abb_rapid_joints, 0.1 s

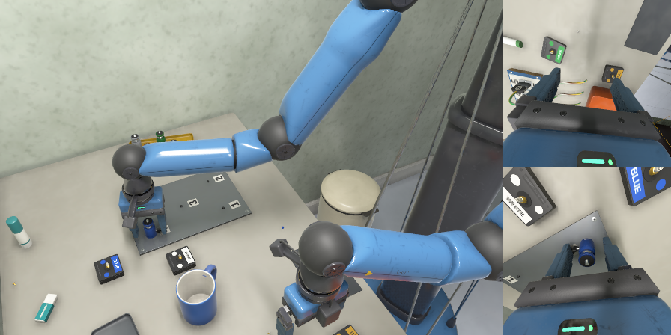R joints 37 23 71 0 -94 92, 476 -517 30, 0 0 -100, 77 -64 0, 58. L joints -36 20 94 0 -114 107, 457 -60 133, 0 0 -100, -95 32 0, 94. Torso joints 702. Base. Camera 779 92 834, -54 -49 -69, -67 75 0
T_ROB_R: MoveAbsJ [37.4,23.4,70.6,0.2,-94.2,92.1], vmax, fine, tool0;
T_ROB_R: g_MoveTo 57.5;
T_ROB_L: MoveAbsJ [-36.0,20.4,94.0,0.2,-114.1,107.2], vmax, fine, tool0;
T_ROB_L: g_MoveTo 94.0;
Set_torso [702.2];
Set_base [0.0,0.0,0.0];

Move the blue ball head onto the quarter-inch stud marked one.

T_ROB_R: MoveAbsJ [37.2,23.5,70.4,-0.2,-94.1,119.3], vmax, fine, tool0;
Set_base [0.0,-0.1,0.0];
